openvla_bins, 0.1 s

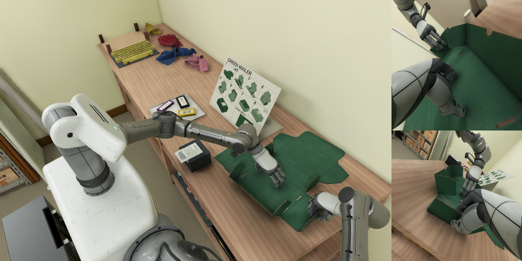R 446 312 1014, 5 64 76, -58 -60 54, 2, tips 17 42 133, 24 59 135, 6 62 134, -11 60 132. L 315 206 1196, 28 63 72, -62 -46 64, 80, tips 11 -3 133, 25 -103 134, 7 -96 135, -11 -97 131. Base. Camera 1016, -13 -73 -68

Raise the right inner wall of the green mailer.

128 128 128 128 128 128 0 129 131 126 128 126 127 128 127 128 128 125 127 128 128 128 128 128 128 159 128 128 128 128 128 128 128 128 128 128 128 128 128 128 128
